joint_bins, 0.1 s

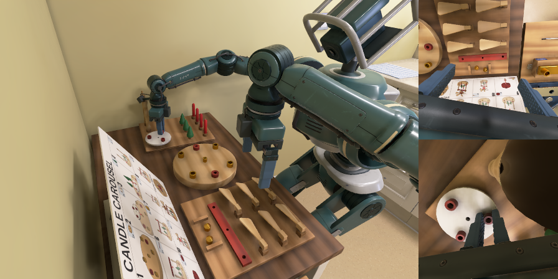R joints 100 21 -122 45 -63 78 -144, 629 -242 841, 0 0 -100, -30 -95 0, 15. L joints 130 57 -101 103 -64 107 -132, 400 280 1063, 0 1 -100, 0 100 1, 110. Torso joints 287. Base. Camera 563 660 1388, -13 -82 -55, -99 15 2

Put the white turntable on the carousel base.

131 129 129 130 128 130 129 19 128 128 128 128 128 128 128 255 128 128 128 128
